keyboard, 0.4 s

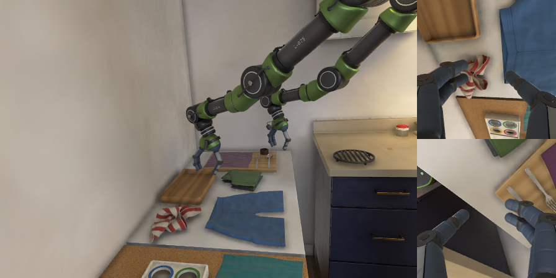R 324 475 1440, -4 100 8, -59 -9 80, 53, tips 0 -35 145, 12 35 146, -12 35 146. L -47 454 1141, -21 98 1, 87 19 -45, 55, tips 0 36 146, 12 -35 147, -12 -35 147. Base. Camera 644, -2 27 96, 100 9 0

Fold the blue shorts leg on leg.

R> a16 f9 s20 i2 e6 j2 x14 thumb 0 0 1 index 0 -1 1 middle 0 -1 1 L> a8 f9 w5 i3 q13 j5 x14 thumb 0 -7 0 index 0 7 0 middle 0 7 0
